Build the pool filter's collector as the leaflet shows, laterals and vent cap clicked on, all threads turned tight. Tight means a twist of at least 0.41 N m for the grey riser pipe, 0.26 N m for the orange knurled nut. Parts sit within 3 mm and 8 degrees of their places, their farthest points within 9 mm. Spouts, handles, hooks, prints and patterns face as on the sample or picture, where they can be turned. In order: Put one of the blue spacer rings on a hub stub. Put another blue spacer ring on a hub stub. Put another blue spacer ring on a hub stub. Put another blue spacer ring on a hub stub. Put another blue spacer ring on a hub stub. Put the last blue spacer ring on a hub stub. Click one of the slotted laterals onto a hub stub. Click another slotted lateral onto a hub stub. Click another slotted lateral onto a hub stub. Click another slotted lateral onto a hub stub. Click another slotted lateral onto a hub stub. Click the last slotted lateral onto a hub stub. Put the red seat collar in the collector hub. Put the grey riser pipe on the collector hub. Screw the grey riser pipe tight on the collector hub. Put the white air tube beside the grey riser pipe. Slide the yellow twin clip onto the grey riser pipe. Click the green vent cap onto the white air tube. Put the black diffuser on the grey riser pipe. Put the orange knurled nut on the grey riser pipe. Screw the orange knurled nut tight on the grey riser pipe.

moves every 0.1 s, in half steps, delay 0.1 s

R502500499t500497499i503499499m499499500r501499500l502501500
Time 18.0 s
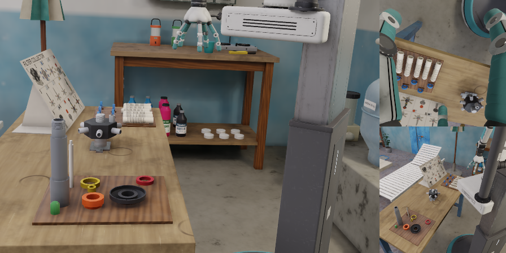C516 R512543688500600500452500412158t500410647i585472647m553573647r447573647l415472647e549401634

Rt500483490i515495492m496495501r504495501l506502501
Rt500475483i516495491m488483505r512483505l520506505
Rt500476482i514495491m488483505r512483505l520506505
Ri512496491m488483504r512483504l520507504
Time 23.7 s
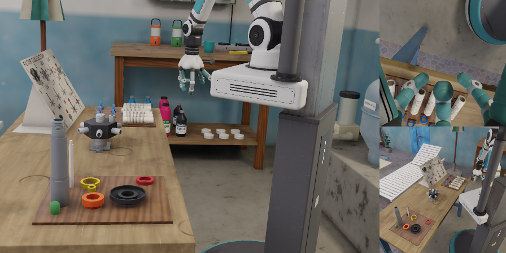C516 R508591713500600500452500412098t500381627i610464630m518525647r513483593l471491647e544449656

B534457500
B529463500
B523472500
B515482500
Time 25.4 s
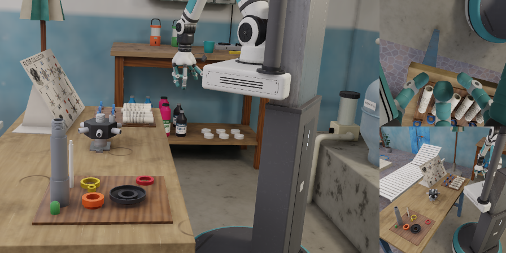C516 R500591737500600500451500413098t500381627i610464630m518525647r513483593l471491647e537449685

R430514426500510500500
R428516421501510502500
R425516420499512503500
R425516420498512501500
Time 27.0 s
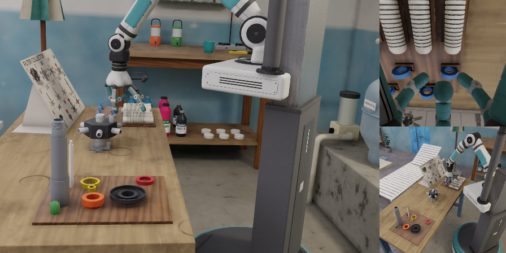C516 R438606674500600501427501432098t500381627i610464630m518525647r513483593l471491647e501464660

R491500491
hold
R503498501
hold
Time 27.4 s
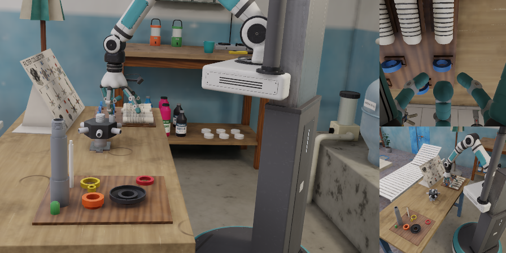C516 R435606671500600500426500433098t500381627i610464630m518525647r513483593l471491647e500465659

hold
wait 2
R501496502
hold
hold
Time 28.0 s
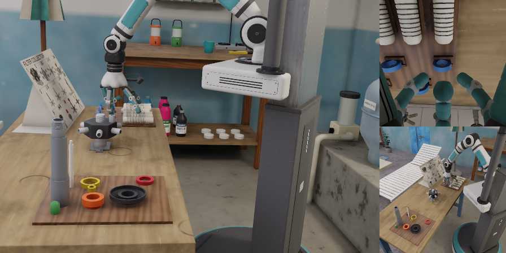C516 R435606671500600500426500433098t500381627i610464630m518525647r513483593l471491647e500465659

hold
R505518502500498500500
R506538503500496500500
R505542504
R504532503
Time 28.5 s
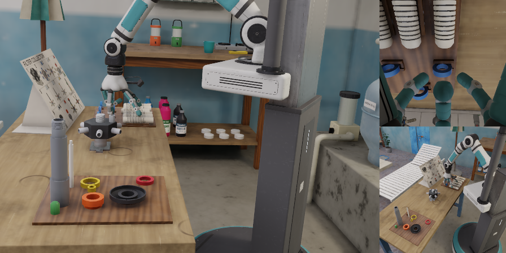C516 R436610671500600500427500432098t500381627i610464630m518525647r513483593l471491647e498467659

R503516501
hold
hold
hold
Rm495493500l508502500
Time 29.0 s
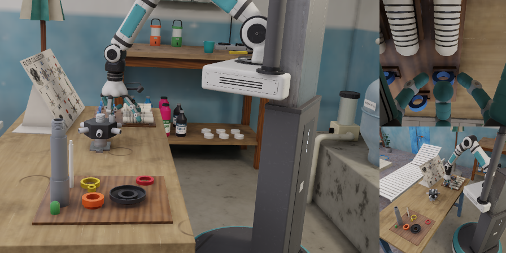C516 R436615671500600500427500431098t500381627i610464630m518525647r513483593l471491647e496470660

hold
hold
hold
Rm497496499l503501499
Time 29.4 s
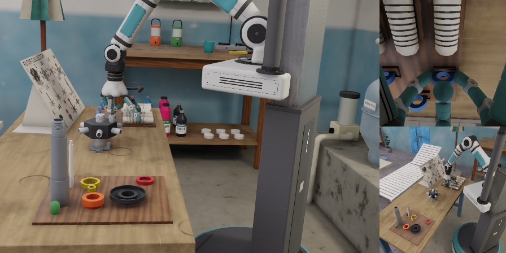C516 R436615671500600500427500431094t500381627i610464630m515520647r513483593l477492647e496470660

Rm496495498l504502498
Rm494494497l505503498
R503500501m493494496l506504497
Rm492494495
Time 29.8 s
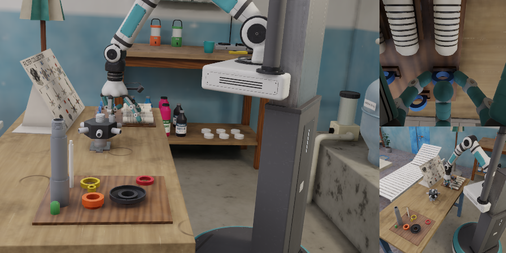C516 R436615671500600500427500431093t500381627i610464630m514518647r513483593l478492647e496470660

Rl507505496
R503498501
hold
R503494501
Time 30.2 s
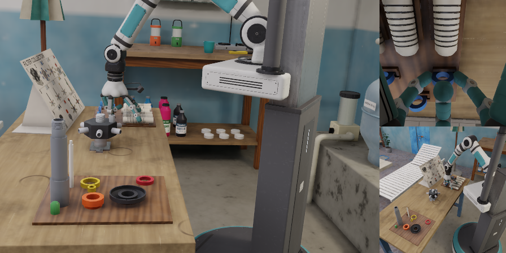C516 R436615671500600500427500431093t500381627i610464630m514519647r513483593l478493647e496470660

R503478501
R503458494
R511446467500506500500
R521440434500512500500
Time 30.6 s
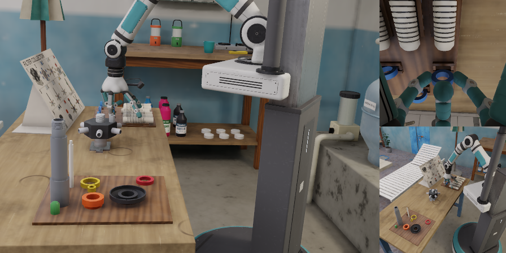C516 R436609670500600500427500432092t500381627i610464630m513518646r513483593l477493647e498467659

R528442410500516500500
R530446400500516500500
R531450394497518499500
R531454394497518499500
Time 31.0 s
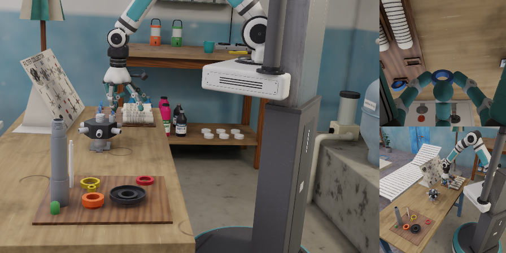C516 R442597650500600501419500441092t500381627i610464630m513518646r513483593l477493647e506457649

R533460393499518498500
R533466389499518498500
R534472386498518501500
R534480386498518501500
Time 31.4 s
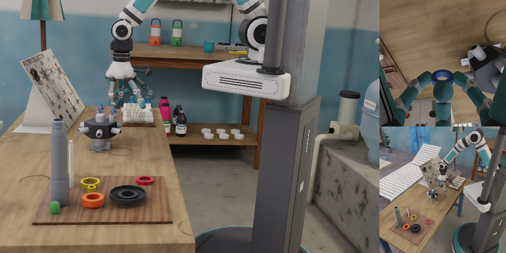C516 R449590626500600501412500453092t500381627i610464630m513518646r513483593l477493647e515451639

R534486386497518499500
R533494389497518499500
R530518400498520501500
R526544418498520501500
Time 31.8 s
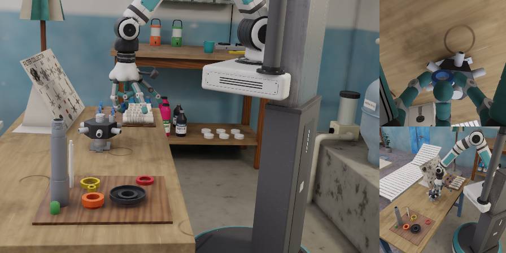C516 R456588601500600500406500466092t500381627i610464630m513518646r513483593l477493647e520450629

R514562454499516498500
R504568486499512498500
R497556504
R498536505498502501500
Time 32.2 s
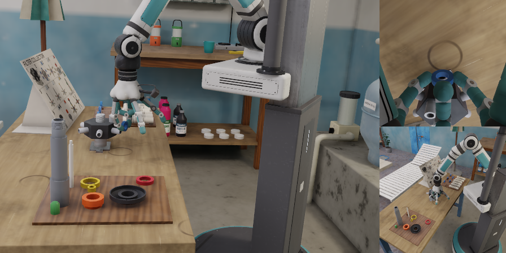C516 R458601593501600501403501477092t500381627i610464630m513518646r513483593l477493647e514456621

R499516503
hold
hold
hold
R492498507
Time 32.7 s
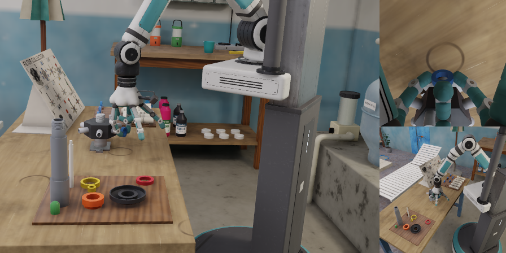C516 R458605593500600500403500477092t500381627i610464630m513518646r513483593l477493647e511459620

R482498510
R476498511
R474498512
R477498512
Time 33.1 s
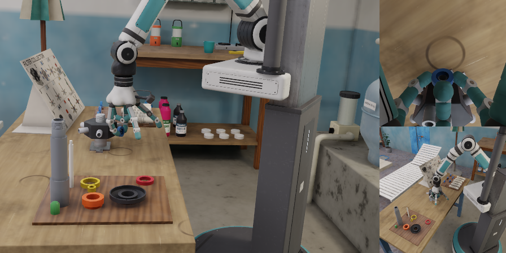C516 R454605594500600500403500477092t500381627i610464630m513518646r513483593l478493647e509460620

R479496511
R488496507
hold
hold
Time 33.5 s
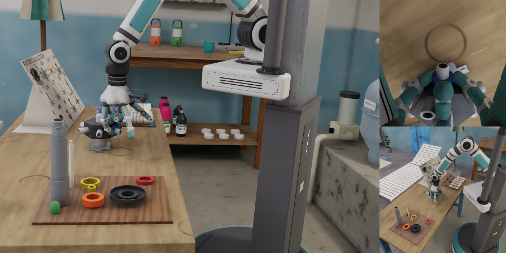C516 R450605596501600500403501477092t500381627i610464630m514518646r513483593l478492647e507461621

Rm506508500l493498500
Rm505507499l492497499
Rm505507499
R503498501m505507498l491498499
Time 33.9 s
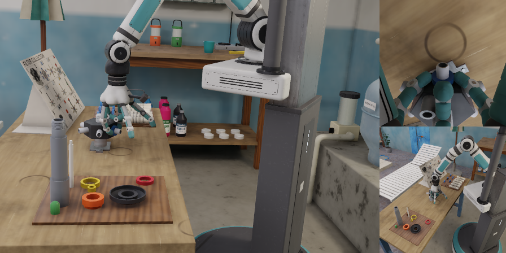C516 R449605596500600500403500477095t500381627i610464630m517521646r513483593l475491646e507461621

Rm505509500l491498500
Rm504508501l492500502
Rm500500502l499501502
Rm497496502l505502501
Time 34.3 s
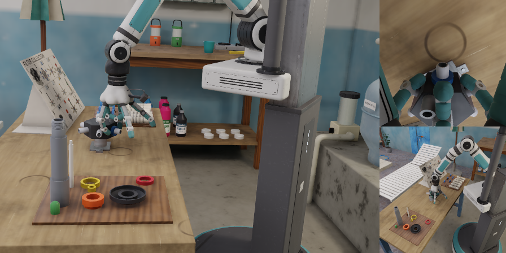C516 R449605596500600500403500477102t500381627i610464630m522530645r513483593l465488646e507461621

Rm496494501
hold
Rl507502499
Rm497496499l509502498
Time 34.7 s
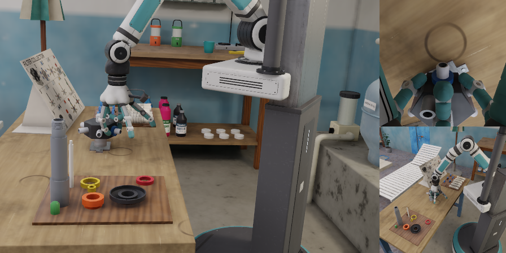C516 R449605596500600500403500477099t500381627i610464630m520526647r513483593l468490647e507461621

R503494501m495496499l511503497
R508478498m495495498l509504497
R512456498m495497498l501502499
R510428501498496501500m499500500l495499501
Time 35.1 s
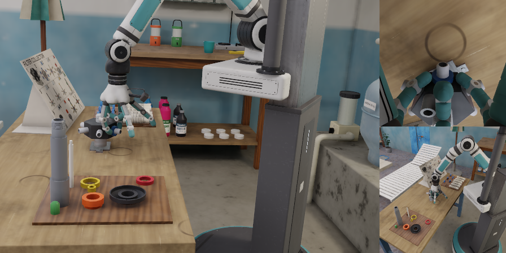C516 R450603596500600500403500477096t500381627i610464630m516523646r513483593l478492645e508460622

R505426504m502503501l493498502
R502456504500498500500m504503501
Rl496499501
hold
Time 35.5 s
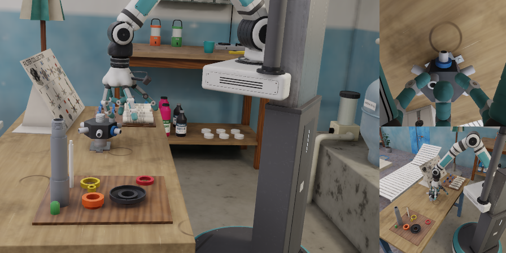C516 R451590596500600499403500475096t500381627i610464630m516523646r513483593l473491646e515453625

R497494515500498500500
R480482561500488500500
R466478600500482500500
R459488618500480500500
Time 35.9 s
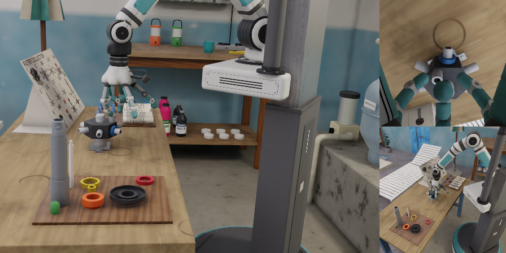C516 R449589602500600500404500471097t500381627i610464630m518524646r513483593l471491647e515453628

R460500619503480501500
R459508618503482501500
R461514617500482500500
R463522616500482500500
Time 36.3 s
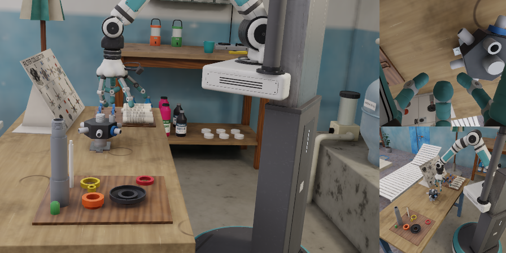C516 R438589630500600500410500456098t500381627i610464630m518524646r513483593l471491647e509455641

R462528614503482501500
R462534611503482501500
R464538610501482502500
R465540608501482502500
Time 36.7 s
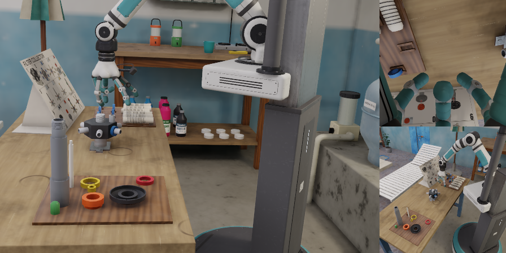C516 R431595652501600500416501445098t500381627i610464630m518524646r513483593l471491647e503460649

R466538600501484502500
R471534586501486502500
R478526569501490502500
R486516546503492501500
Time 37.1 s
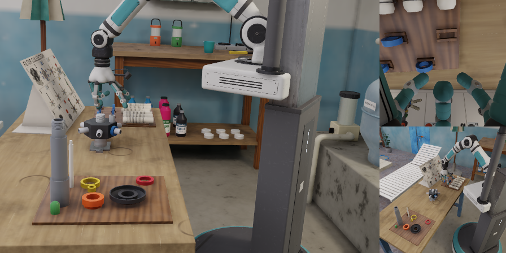C516 R423603674501600499424500435098t500381627i610464630m518524646r513483593l471491647e496470660

R493510529
R496504514501498502500
hold
hold
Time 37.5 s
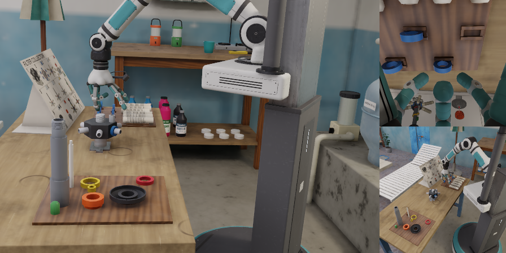C516 R421606681500600500426500432098t500381627i610464630m518524646r513483593l471491647e493474664

R504508500
R504520500
R504530500
R502530499
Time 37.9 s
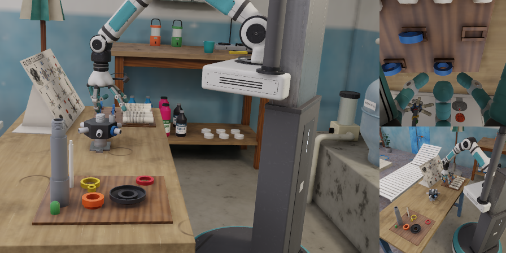C516 R421609681500600500426500432098t500381627i610464630m518524646r513483593l471491647e493475664

R502526499500498500500
R503516501
R503508501
hold
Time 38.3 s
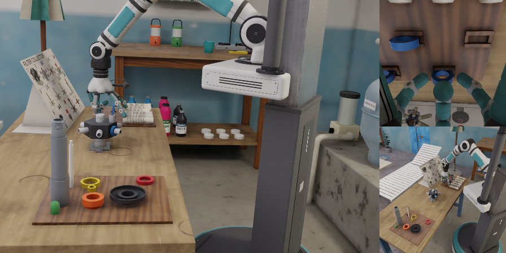C516 R421615681500600500427500432098t500381627i610464630m518524646r513483593l471491647e490479664

hold
hold
Rm495494500l508502500
hold
hold
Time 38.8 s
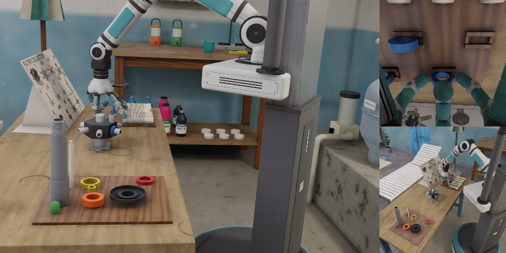C516 R421615681500600500427500432096t500381627i610464630m516522646r513483593l474492647e490479664

Rm498497500
Rm498497500l503502499
Rm497496500l505503499
Rm496495499l506503498
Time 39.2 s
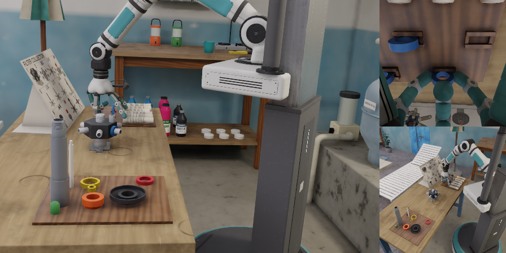C516 R421615681500600500427500432093t500381627i610464630m514519647r513483593l477492647e490479664

Rm495494498l507504497
Rm494494496l508504496
Rm493494495l509505495
hold
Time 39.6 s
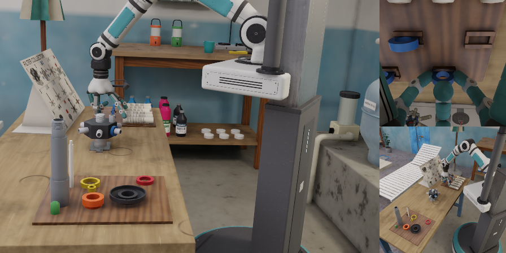C516 R421615681500600500427500432093t500381627i610464630m514518648r513483593l478492647e490479664

hold
R503478501
R506458494500498500500
R524454464500492500500
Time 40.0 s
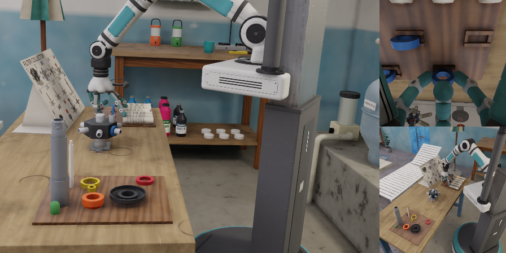C516 R421612681500600500427500432093t500381627i610464630m514518647r513483593l479493647e491478664

R542466430500484500500
R552476406500478500500
R556484397498474501500
R559486395498474501500
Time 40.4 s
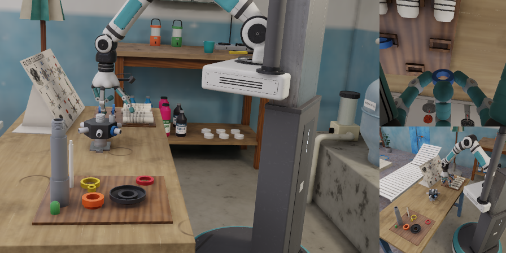C516 R430606665500600500436500423093t500381627i610464630m514518647r513483593l479493647e497468657

R559488395500474500500
R559488395499474498500
R559488395499476498500
R558488398500476500500
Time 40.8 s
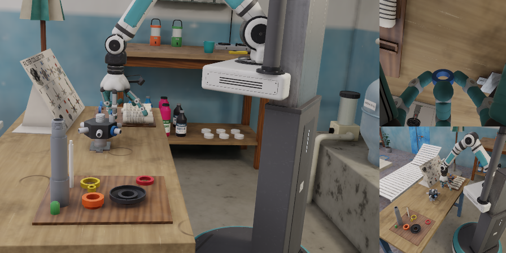C516 R442604641500600500453500412093t500381627i610464630m514518647r513483593l479493647e503460645

R555488404498476501500
R547492418497480499500
R537500434499484498500
R523510458499490498500
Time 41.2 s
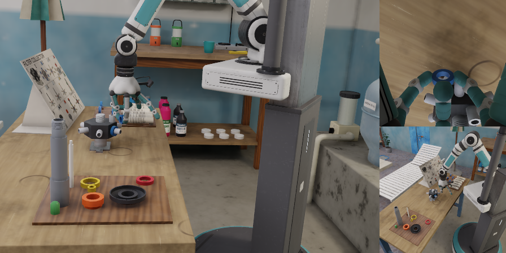C516 R453602622499600500468500405093t500381627i610464630m514518647r513483593l479493647e509456635

R511516478
R502512492498498501500
hold
R503498501
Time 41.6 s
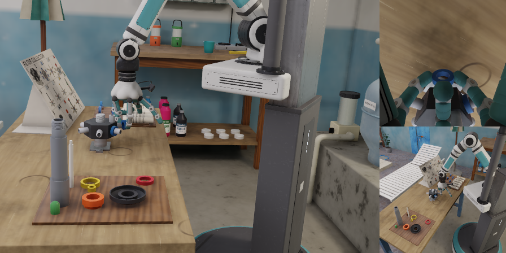C516 R454605617500600500471500404093t500381627i610464630m514518647r513483593l479493647e509457632

hold
R500498500
R493496495
R487494489
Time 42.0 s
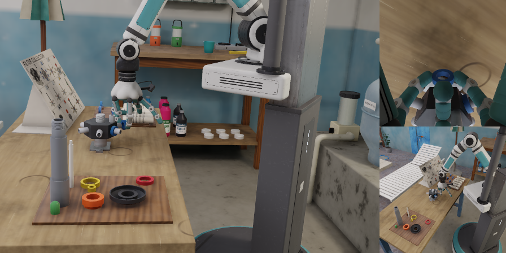C516 R454605617500600500471500404093t500381627i610464630m514518647r513483593l479493647e509457632

R482496484
R480498484
R480498484
R481496485500500500500
